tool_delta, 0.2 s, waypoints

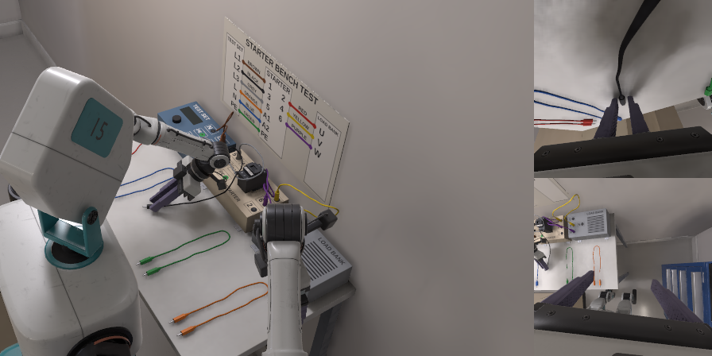R 116 905 669, 10 96 26, 39 20 -90, 128. L -208 1289 1232, -69 72 -10, 14 -1 -99, 22. Base. Camera 1309, 7 68 73, 100 -10 0

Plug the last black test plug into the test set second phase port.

R500499500500500500500 L502500502500500500500 B500500500
